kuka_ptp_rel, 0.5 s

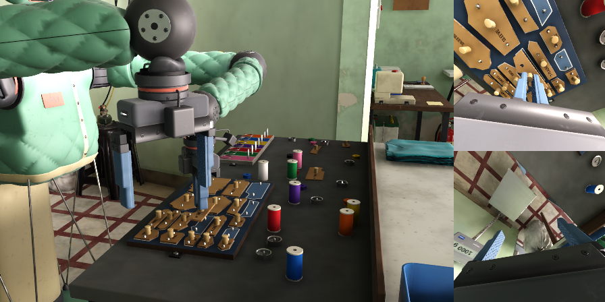R joints 110 60 -102 83 -81 96 -131, 842 -542 1041, 0 0 -100, 45 89 0, 110. L joints 91 11 -95 96 91 -85 -45, 702 -186 865, -1 0 -100, 77 -64 0, 11. Torso joints 560. Camera 1152 -1035 1250, -40 88 -27, 91 41 -1

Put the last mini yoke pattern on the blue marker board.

R: PTP_REL {A1 -0.02, A2 0.01, A3 0.00, A4 -0.05, A5 0.01, A6 -0.02, A7 -0.06}
L: PTP_REL {A1 -0.16, A2 -0.26, A3 -0.08, A4 -0.20, A5 -0.15, A6 0.07, A7 0.07}
L: GRIP(0.0)
